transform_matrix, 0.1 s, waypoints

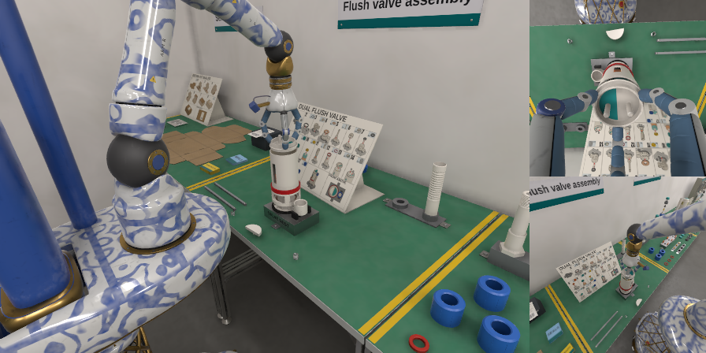R 475 70 268, 0 1 -100, 53 85 1, 65, tips 0 -39 146, 35 21 146, -36 21 146. Base. Camera -74 -606 593, 51 73 -45, 79 -60 -8
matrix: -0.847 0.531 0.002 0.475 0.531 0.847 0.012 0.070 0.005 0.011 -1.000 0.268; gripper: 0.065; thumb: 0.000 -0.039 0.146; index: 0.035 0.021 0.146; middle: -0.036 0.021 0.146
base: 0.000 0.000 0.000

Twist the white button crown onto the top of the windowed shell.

matrix: -0.847 0.531 0.002 0.475 0.531 0.847 0.017 0.070 0.007 0.016 -1.000 0.258; gripper: 0.050; thumb: 0.000 -0.017 0.140; index: 0.007 0.004 0.136; middle: -0.008 0.004 0.136
